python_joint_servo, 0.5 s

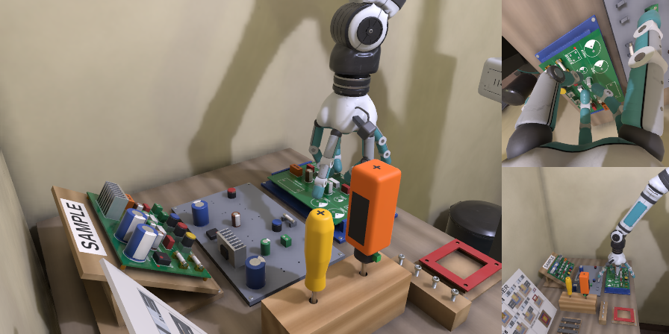R joints -1 26 121 0 31 63, 514 9 84, 3 0 -100, 48 -88 2, 21, tips 0 -19 145, 100 -32 140, 11 15 145, -11 15 145, -98 -32 140. Torso joints 714. Base. Camera 790 604 420, -16 -88 -45, -98 19 -3
arm.servo_j([-0.019, 0.453, 2.106, -0.004, 0.547, 1.095])
arm.gripper.move(0.021)
arm.move_thumb(0.000, -0.019, 0.145)
arm.move_index(0.100, -0.032, 0.140)
arm.move_middle(0.011, 0.015, 0.145)
arm.move_ring(-0.011, 0.015, 0.145)
arm.move_little(-0.098, -0.032, 0.140)
torso.move(0.714)
base.move(0.000, 0.000, 0.000)

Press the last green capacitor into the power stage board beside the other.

arm.servo_j([-0.152, 0.766, 1.565, -0.005, 0.800, 1.339])
arm.gripper.move(0.025)
arm.move_thumb(0.000, -0.020, 0.146)
arm.move_index(0.112, -0.037, 0.129)
arm.move_middle(0.012, 0.016, 0.146)
arm.move_ring(-0.012, 0.017, 0.147)
arm.move_little(-0.112, -0.036, 0.130)
